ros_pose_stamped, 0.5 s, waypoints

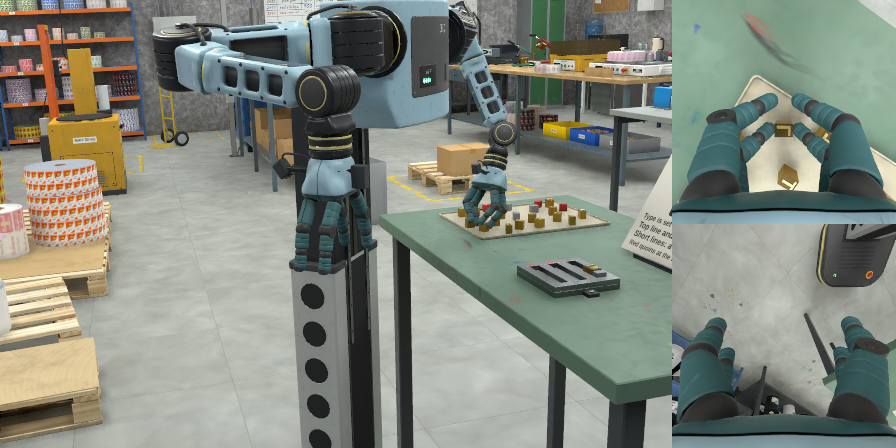R 150 -481 1071, 0 0 -100, 0 100 0, 112, tips 19 -66 131, 19 66 131, -19 66 131, -19 -66 131. L 93 392 896, -12 -41 -90, -96 27 0, 12, tips 19 15 131, 19 -14 131, -19 -18 132, -19 17 131. Base. Camera 627 -1361 1369, -46 85 -25, 88 46 -4
right_pose: {position: {x: 0.1498, y: -0.4809, z: 1.0710}, orientation: {x: 0.000, y: -1.000, z: 0.000, w: 0.000}}
right_gripper: {position: 0.1117}
right_thumb: {thumb_x: 0.0186, thumb_y: -0.0659, thumb_z: 0.1311}
right_index: {index_x: 0.0186, index_y: 0.0658, index_z: 0.1312}
right_middle: {middle_x: -0.0186, middle_y: 0.0657, middle_z: 0.1312}
right_ring: {ring_x: -0.0186, ring_y: -0.0658, ring_z: 0.1312}
left_pose: {position: {x: 0.0930, y: 0.3925, z: 0.8961}, orientation: {x: 0.591, y: -0.776, z: 0.133, w: 0.176}}
left_gripper: {position: 0.0125}
left_thumb: {thumb_x: 0.0186, thumb_y: 0.0149, thumb_z: 0.1307}
left_index: {index_x: 0.0186, index_y: -0.0137, index_z: 0.1309}
left_middle: {middle_x: -0.0186, middle_y: -0.0176, middle_z: 0.1318}
left_ring: {ring_x: -0.0186, ring_y: 0.0172, ring_z: 0.1315}
base: {forward: 0.0000, left: 0.0000, turn_left: 0.000}

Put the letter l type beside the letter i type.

right_pose: {position: {x: 0.1499, y: -0.4806, z: 1.0711}, orientation: {x: 0.000, y: -1.000, z: 0.001, w: 0.001}}
right_thumb: {thumb_x: 0.0186, thumb_y: -0.0658, thumb_z: 0.1312}
right_index: {index_x: 0.0186, index_y: 0.0657, index_z: 0.1312}
right_ring: {ring_x: -0.0186, ring_y: -0.0657, ring_z: 0.1312}
left_pose: {position: {x: 0.0930, y: 0.3925, z: 0.9137}, orientation: {x: 0.591, y: -0.776, z: 0.133, w: 0.176}}
left_gripper: {position: 0.0152}
left_thumb: {thumb_x: 0.0186, thumb_y: 0.0157, thumb_z: 0.1309}
left_index: {index_x: 0.0186, index_y: -0.0157, index_z: 0.1309}
left_middle: {middle_x: -0.0186, middle_y: -0.0121, middle_z: 0.1303}
left_ring: {ring_x: -0.0186, ring_y: 0.0132, ring_z: 0.1308}
base: {forward: -0.0001, left: -0.0001, turn_left: 0.000}
